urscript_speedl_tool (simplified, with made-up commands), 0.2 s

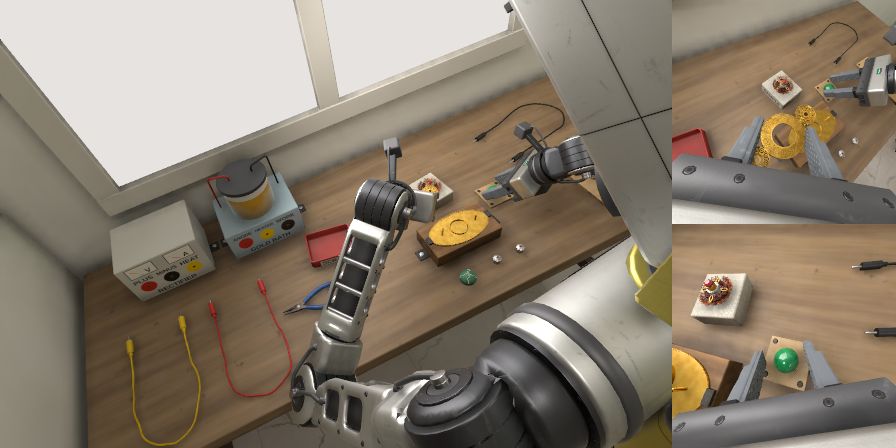R 240 708 644, -50 75 43, 65 0 76, 48. L 50 582 518, 27 72 64, 92 0 -39, 51. Base. Camera 737, -12 77 63, 99 16 0

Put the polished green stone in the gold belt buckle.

right: speedl(in_tool([0.000, 0.000, 0.000, 0.00, 0.00, 0.00]), a=5)
right: rq_move(237)
left: speedl(in_tool([0.000, 0.000, 0.000, 0.00, 0.00, 0.00]), a=5)
left: rq_move(160)
set_base([0.000, 0.000, 0.00])
